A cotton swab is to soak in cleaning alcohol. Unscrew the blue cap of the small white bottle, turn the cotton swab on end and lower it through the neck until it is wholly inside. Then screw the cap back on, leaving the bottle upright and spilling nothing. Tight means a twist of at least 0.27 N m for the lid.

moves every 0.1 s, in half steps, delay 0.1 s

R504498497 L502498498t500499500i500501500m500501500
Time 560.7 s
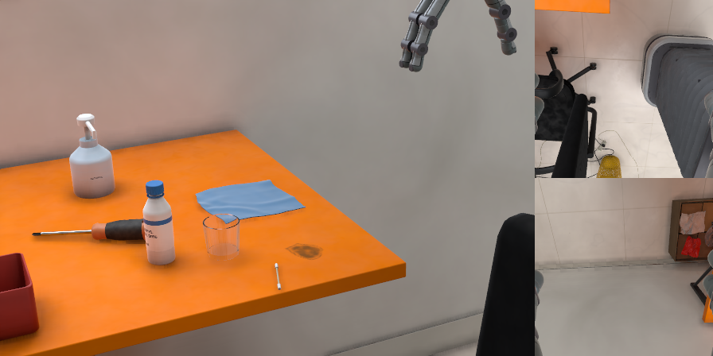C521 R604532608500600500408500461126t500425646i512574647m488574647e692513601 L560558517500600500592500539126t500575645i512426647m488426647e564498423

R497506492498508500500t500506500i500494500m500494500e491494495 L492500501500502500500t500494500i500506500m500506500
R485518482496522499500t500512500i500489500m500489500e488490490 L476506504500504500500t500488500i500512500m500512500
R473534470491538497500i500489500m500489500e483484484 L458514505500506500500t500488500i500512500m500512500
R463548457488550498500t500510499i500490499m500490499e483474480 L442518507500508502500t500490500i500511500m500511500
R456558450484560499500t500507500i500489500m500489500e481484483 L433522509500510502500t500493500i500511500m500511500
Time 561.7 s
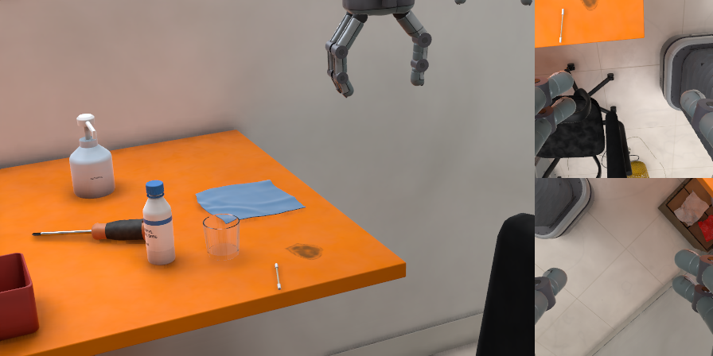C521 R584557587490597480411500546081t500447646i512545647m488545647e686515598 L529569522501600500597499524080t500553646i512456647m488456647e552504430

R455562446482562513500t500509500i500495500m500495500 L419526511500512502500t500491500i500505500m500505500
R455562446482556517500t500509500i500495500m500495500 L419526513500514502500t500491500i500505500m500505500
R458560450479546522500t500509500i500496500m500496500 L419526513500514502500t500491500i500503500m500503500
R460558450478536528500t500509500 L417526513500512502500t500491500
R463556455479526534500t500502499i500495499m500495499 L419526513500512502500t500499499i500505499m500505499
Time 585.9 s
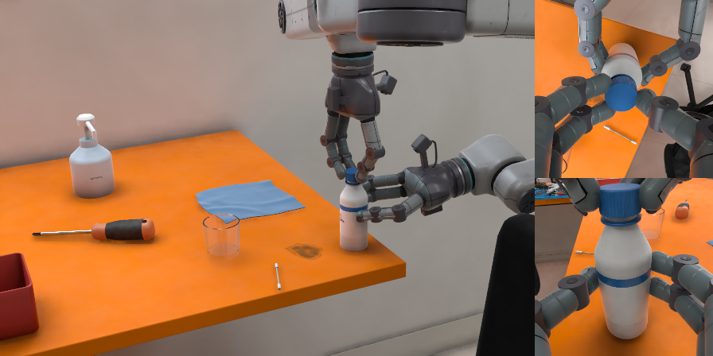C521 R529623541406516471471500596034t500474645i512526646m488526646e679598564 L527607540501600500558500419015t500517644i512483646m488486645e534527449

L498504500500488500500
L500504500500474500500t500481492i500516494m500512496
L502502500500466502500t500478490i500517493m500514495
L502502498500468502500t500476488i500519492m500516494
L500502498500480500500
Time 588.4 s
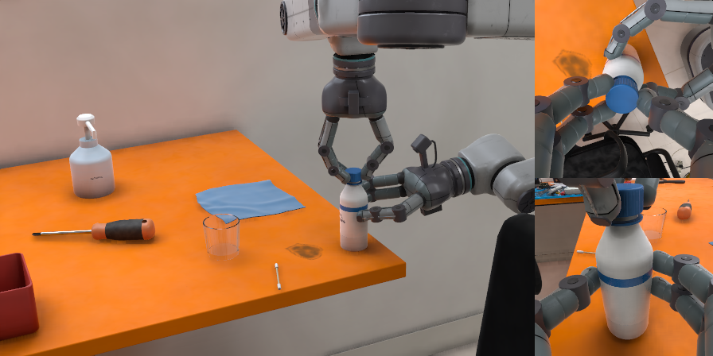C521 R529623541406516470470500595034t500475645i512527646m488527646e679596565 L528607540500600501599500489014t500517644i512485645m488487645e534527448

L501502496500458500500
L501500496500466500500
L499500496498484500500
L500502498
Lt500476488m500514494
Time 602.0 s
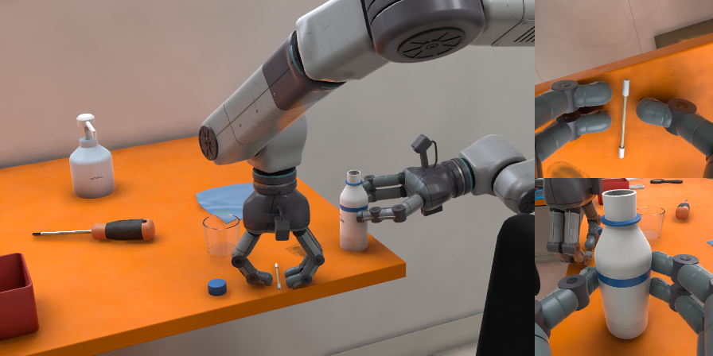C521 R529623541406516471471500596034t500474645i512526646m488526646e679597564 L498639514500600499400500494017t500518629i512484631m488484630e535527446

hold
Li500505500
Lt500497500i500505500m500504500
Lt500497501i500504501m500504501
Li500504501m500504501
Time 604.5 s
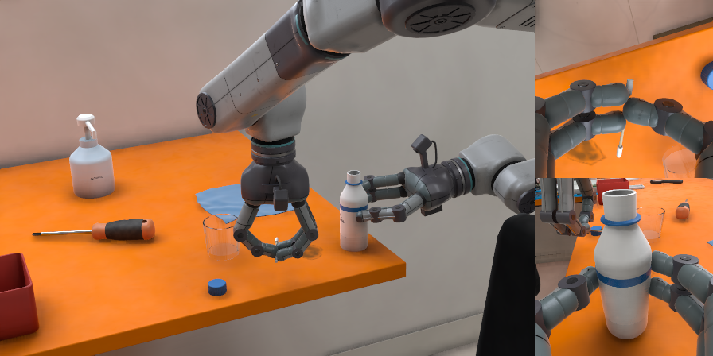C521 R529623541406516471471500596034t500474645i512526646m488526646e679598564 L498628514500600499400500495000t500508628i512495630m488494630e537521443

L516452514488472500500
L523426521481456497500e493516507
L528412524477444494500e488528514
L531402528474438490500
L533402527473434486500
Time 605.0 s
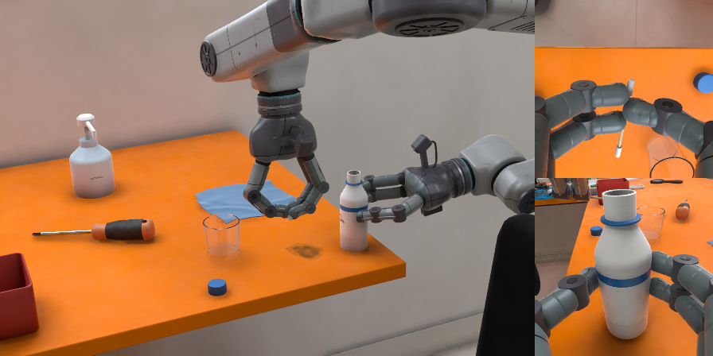C521 R529623541406516471471500596034t500474645i512526646m488526646e679598564 L504610519508598484411500455000t500508628i512495630m488495630e535524446

L533416527475436482500
L532432525477436479500
L530454524480440477500
L530470524484440476500
L530482522486442476500
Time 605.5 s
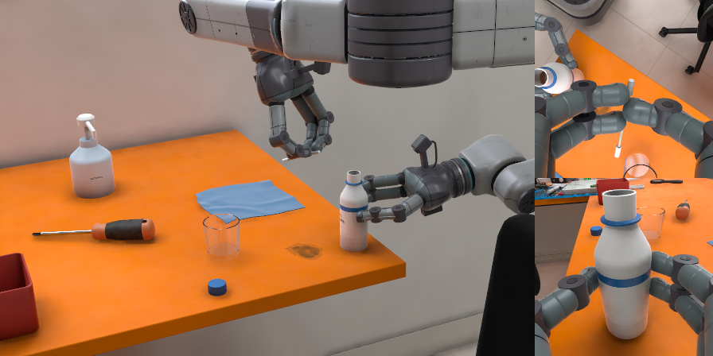C521 R529623541406516471471500596034t500474645i512526646m488526646e679598564 L512594525535591478445500416000t500508628i512495630m488495630e531536452

L532484521488444476500
L532484521492444475500
L529484520496444474500
L529484518498444474500
L531484517502444471500
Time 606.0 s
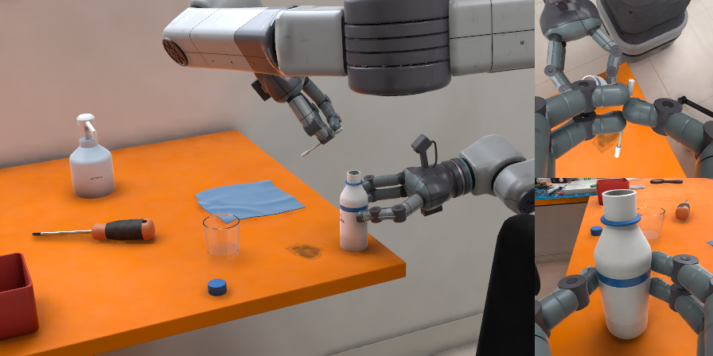C521 R529623541406516471471500596034t500474645i512526646m488526646e679598564 L520590532562578496494500400000t500508628i512495630m488495630e531539453

L531488519505450469500
L529496520507458467500
L527504520510472462500
L525510518514484457500
L525518518515492455500
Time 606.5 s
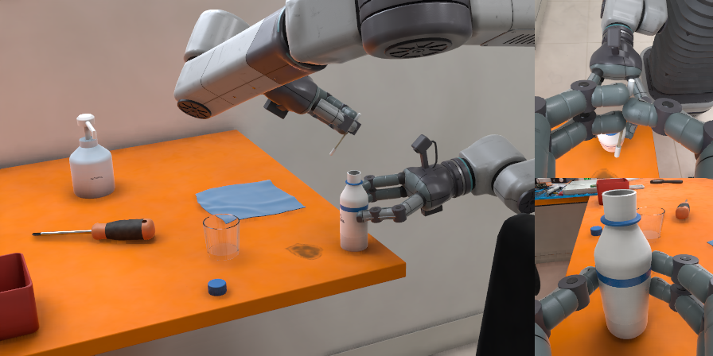C521 R529623541406516471471500596034t500474645i512526646m488526646e679598564 L528589538582551527531500405000t500508628i512495630m488495630e533530449

L523518517516496457500
L520514513513500466500t500499500
L516510510508500476500
L511504504506500487500
hold
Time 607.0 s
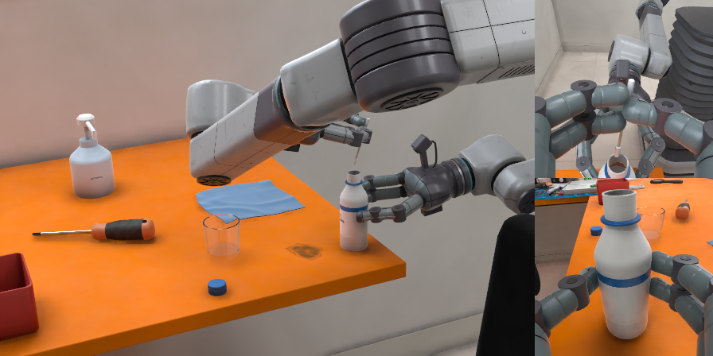C521 R529623541406516471471500596034t500474645i512526646m488526646e679598564 L533593542592524532533500405000t500508628i512495630m488495630e531542452

hold
hold
L502504498
L499512496
L497518494
L497522494
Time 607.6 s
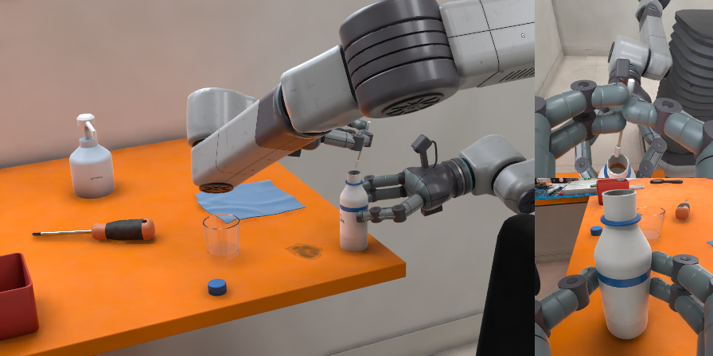C521 R529623541406516471471500596034t500474645i512526646m488526646e679598564 L532595541592524532533500405000t500508628i512495630m488495630e531544452

L497524496
L495522497
L497520496
L499514496
L502506498
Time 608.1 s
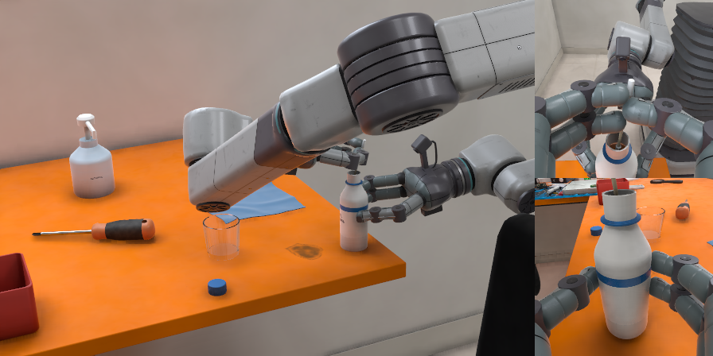C521 R529623541406516471471500596034t500474645i512526646m488526646e679598564 L531601541592524532533500405000t500508628i512495630m488495630e531548454

hold
L502496500
hold
hold
Li500501500
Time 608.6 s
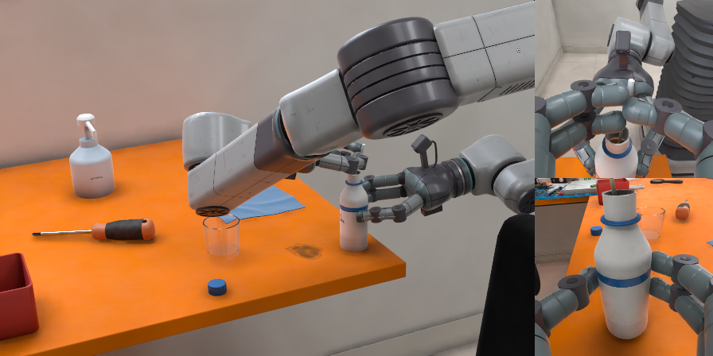C521 R529623541406516471471500596034t500474645i512526646m488526646e679598564 L530602541592524532532500405000t500508628i512495630m488495630e531549454

Lt500501500i500499500m500499500
Lt500502500i500498500m500498500
Lt500503500i500497500m500497500
Lt500503500i500497500m500497500
Lt500506500i500492500m500493500
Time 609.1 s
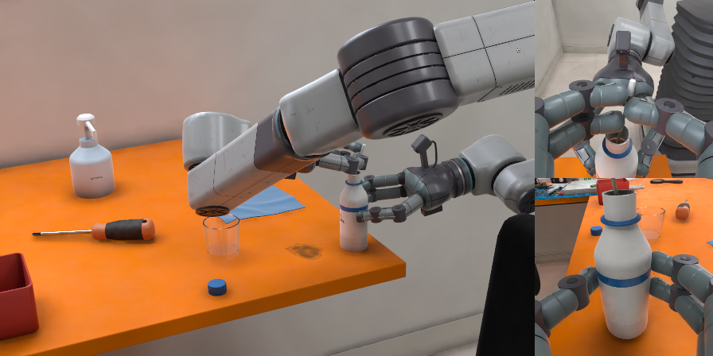C521 R529623541406516471471500596034t500474645i512526646m488526646e679598564 L530602541592524532532500405000t500510629i512493630m488493630e531549454

Lt500509501i500489501m500490501
Rt500527489i500480494m500480494 Lt500507501
hold
Lt500502500
hold
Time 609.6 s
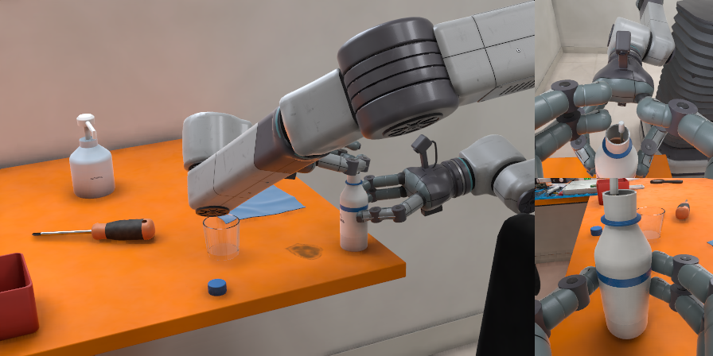C521 R529623541406516471471500596034t500474645i512526646m488526646e679598564 L531602541592524532532500405019t500518629i512483631m488483631e531549454

hold
hold
L502494500
L502482500497500507500
L504468499496500513500
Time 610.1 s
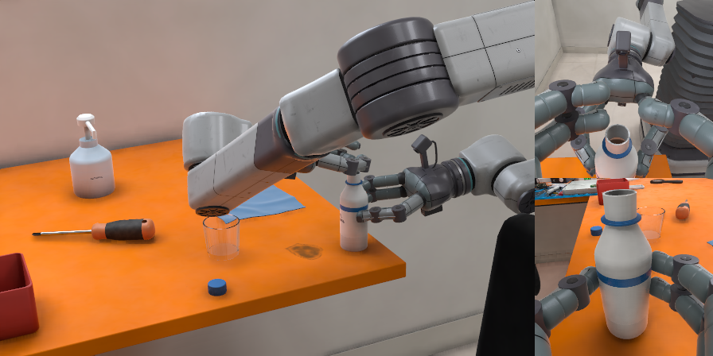C521 R529623541406516471471500596034t500474645i512526646m488526646e679598564 L530601541592524532532500405020t500519629i512482631m488482631e531548454

L504454497495500517500
L504448497493500519500
L502452500493500519500
L502460500494500515500
L502476500497500509500
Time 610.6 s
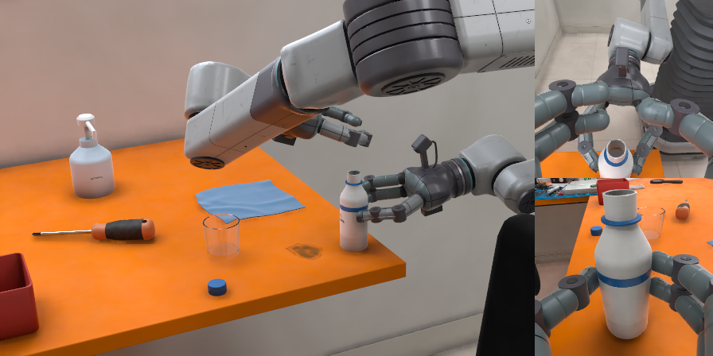C521 R529623541406516471471500596034t500474645i512526646m488526646e679598564 L531592541587539530533500405020t500519629i512482631m488482631e532536450

hold
hold
Lt500500501m500499500
Lt500506507i500493506m500493506
Lt500523516i500476515m500476515
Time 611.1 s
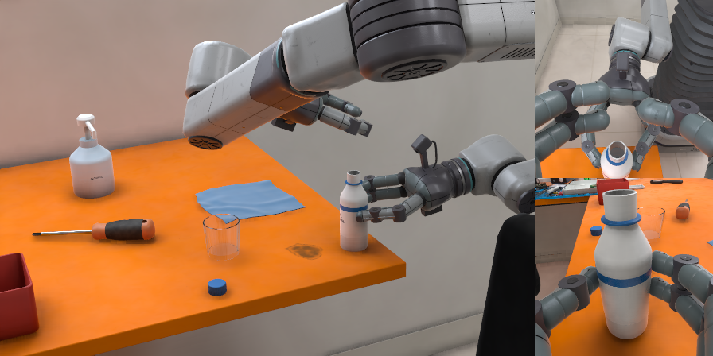C521 R529623541406516471471500596034t500475645i512526646m488526646e679598564 L530589541586542529533500405020t500519630i512482631m488482631e532533450

Lt500541517i500457517m500457517
Lt500544510i500452509m500452509
Lt500535501
Lt500520497i500483497
Lt500509498m500494499
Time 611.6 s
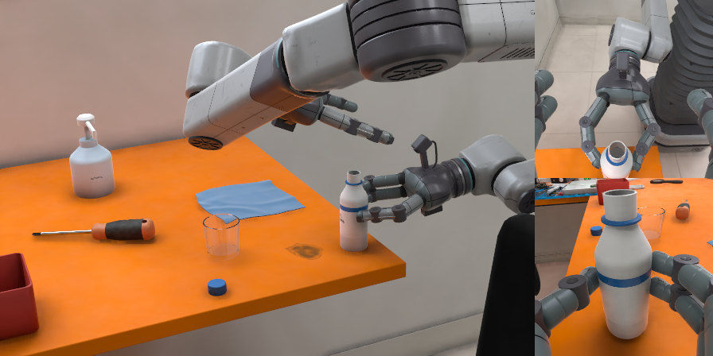C521 R529623541406516471471500596034t500475645i512526646m488526646e679598564 L530589541586542529533500405123t500570647i512430648m488429647e532534450

hold
L502496498500500502500t500497500i500502500m500503500
L491494491497500507500t500490500i500509500m500509500
L479492485496500513500t500488500i500512500m500511500
L468490479495500517500t500489500i500511500m500510500
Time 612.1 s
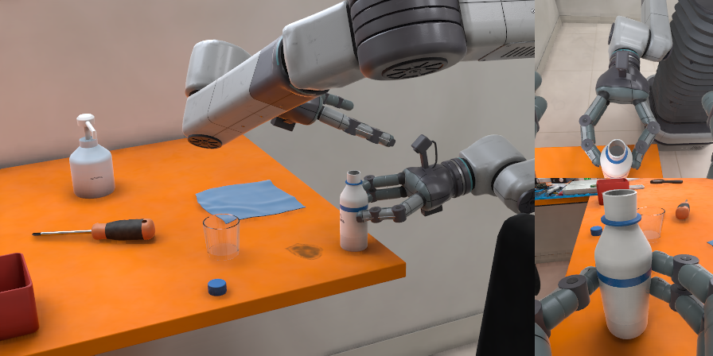C521 R529623541406516471471500596034t500475645i512526646m488526646e679598564 L529589540584545529533500405119t500569646i512432647m488433647e533532449

L464490475493500521500t500492500i500511500m500510500e503492493
L459488472492500526500t500494500i500511500m500510500
L453488469490500528500t500495500i500511500m500510500
L450492467489500530500t500494500i500511500m500510500
L448496468489500532500t500493500i500511500m500511500
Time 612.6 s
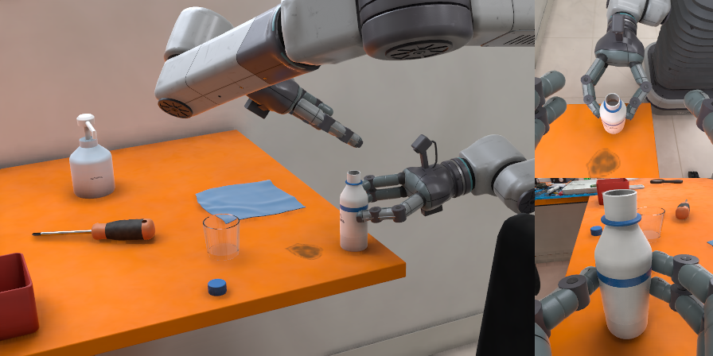C521 R529623541406516471471500596034t500475645i512526646m488526646e679597564 L517587533572564525533500406091t500557646i512449647m488448647e534526447

L453504469489502532500t500493500i500512500m500511500
L455510469489502532500t500492500i500512500m500511500
L455516471489500532500t500492500i500512500m500511500
L457520472489500532500t500491500i500512500m500512500
L459526474489500532500t500491500i500505500m500512500
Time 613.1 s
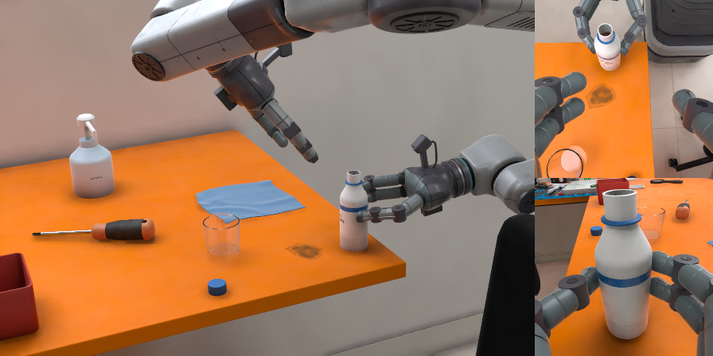C521 R529623541406516471471500596034t500475645i512526646m488526646e679598564 L503591525551585517532500405064t500546646i512466647m488463647e536520446

L459530474489500532500t500491499i500506499m500506499
L461532474489500532500t500489499m500505499
L461532474489500532500t500488500i500503500
L463534473491500530500t500494499i500505499m500507499
L463536473490500528500t500499500i500501500m500501500
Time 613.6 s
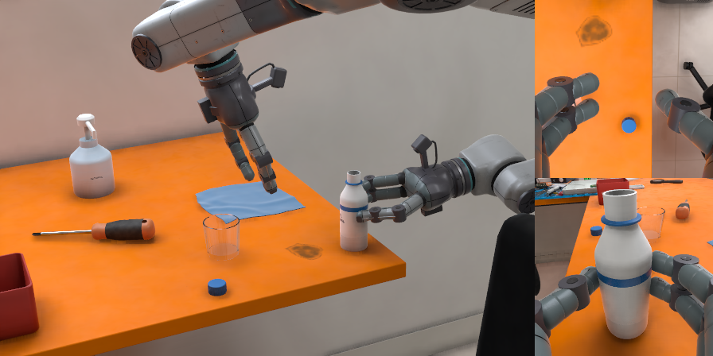C521 R529623541406516471471500596034t500475645i512526646m488526646e679598564 L491601518524597508532500405040t500530646i512473646m488473646e538515446

L464540475490500528500t500498499i500501500m500501500
L466542479492500524500t500488498i500506499m500505499e496512503
L471544480495500517500t500499500i500499500m500499500
L475546484498500512500t500497500i500502500m500502500
L479544483497500509500t500504501i500496501m500496501
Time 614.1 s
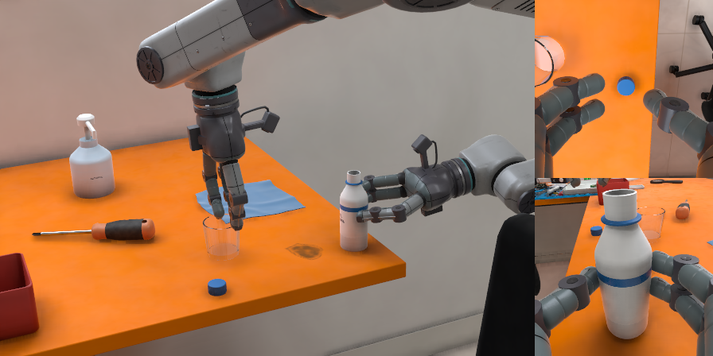C521 R529623541406516471471500596034t500475645i512526646m488526646e679598564 L481613512505600501533500405030t500524644i512477646m488477646e537517447

L484540486497500507500
L486536490
L489530492m500499500
L495516495
hold
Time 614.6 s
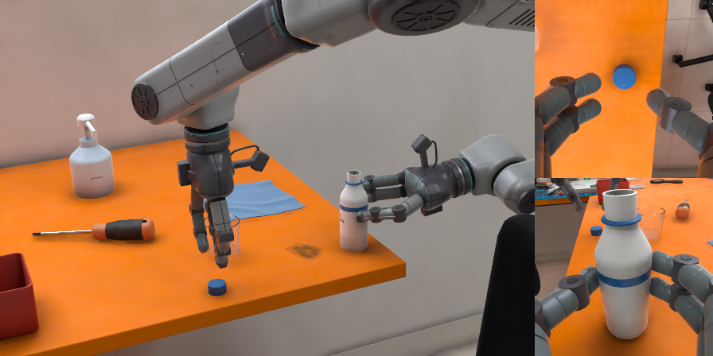C521 R529623541406516471471500596034t500475645i512526646m488526646e679598564 L477623509501600500533500405036t500527645i512474647m488474647e535522448

hold
hold
L504512497
L504528497
L506538497
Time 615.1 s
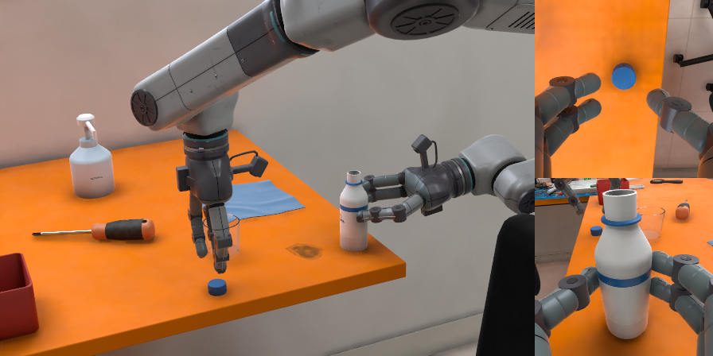C521 R529623541406516471471500596034t500475645i512526646m488526646e679598564 L477626509501600500533499405036t500527645i512474647m488474646e534524449

L504536499
L504530499
L504520499
L502508498
hold
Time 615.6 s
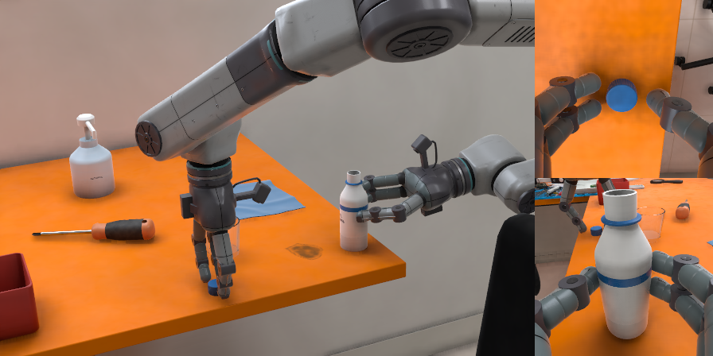C521 R529623541406516471471500596034t500475645i512526646m488526646e679598564 L477634509501600500533500405036t500527645i512474647m488474646e533528449

hold
hold
Lt500496500i500505500m500505500
L504498501
Lt500496500i500505500
L502498500t500496500i500505500m500505500
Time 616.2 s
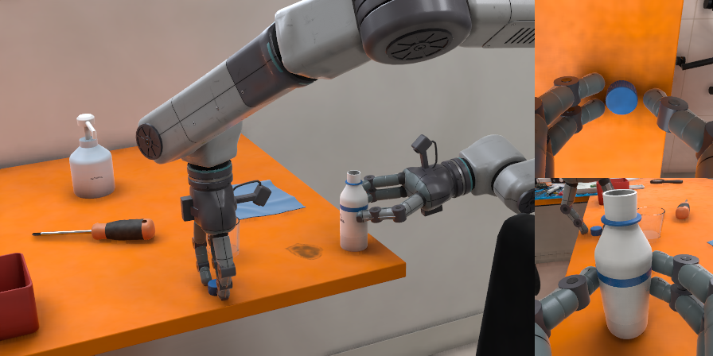C521 R529623541406516471471500596034t500475645i512526646m488526646e679598564 L477634509501600500533500405029t500524645i512478647m488478646e533528449

Lt500496500i500505500m500505500
Lt500496500i500505500m500505500
Lt500496500i500505500m500505500
Lt500501500i500505500m500501500
Li500505500
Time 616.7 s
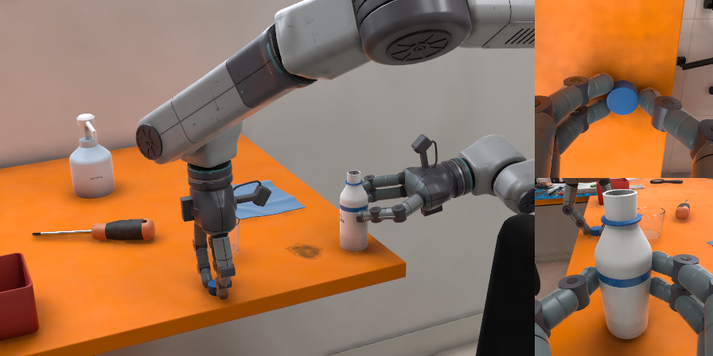C521 R529623541406516471471500596034t500475645i512526646m488526646e679598564 L477634509501600500533500405019t500520646i512485647m488482647e533528449

Lt500499500i500501500m500502500
Lt500488496i500506497m500508497
Lt500480492i500511495m500514495
L504486499t500480492i500512495m500515494
L504474499i500512495m500515494
